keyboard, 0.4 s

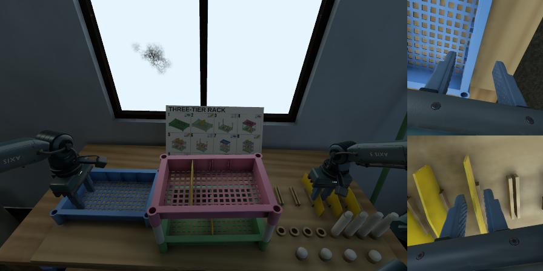R 409 589 428, -1 100 0, -100 -1 3, 24. L -360 506 367, -1 100 0, -3 0 -100, 50. Base. Head -22 37. Camera 665, 0 60 80, 100 0 0

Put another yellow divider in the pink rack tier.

R> f15
